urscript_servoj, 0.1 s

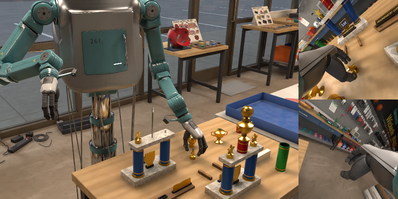R joints 4 43 -25 135 -6 -81 65, 423 -280 321, 34 -3 -94, 88 -34 33, 34, tips 15 22 124, 21 71 125, 4 72 125. L joints -1 13 -11 82 -17 -52 52, 405 305 43, 0 0 -100, -86 -51 0, 45, tips 15 -17 124, 21 -77 125, 4 -77 125. Torso joints 519. Base. Camera 1491 -384 781, -85 37 -36, 39 92 1
servoj([0.0696, 0.7566, -0.4281, 2.3479, -0.1021, -1.4099, 1.1296]) # right
rq_move(165) # right
set_thumb([0.015, 0.022, 0.124]) # right
set_index([0.021, 0.071, 0.125]) # right
set_middle([0.004, 0.072, 0.125]) # right
servoj([-0.0192, 0.2184, -0.1881, 1.4356, -0.2945, -0.9044, 0.9158]) # left
rq_move(134) # left
set_thumb([0.015, -0.017, 0.124]) # left
set_index([0.021, -0.077, 0.125]) # left
set_middle([0.004, -0.077, 0.125]) # left
set_torso([0.519])
set_base([0.000, 0.000, 0.0000])

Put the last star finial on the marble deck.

set_thumb([0.014, 0.022, 0.124]) # right
servoj([0.0004, 0.2027, -0.1971, 1.3391, -0.3385, -0.8315, 0.9594]) # left
set_thumb([0.015, -0.016, 0.124]) # left
set_index([0.021, -0.078, 0.125]) # left
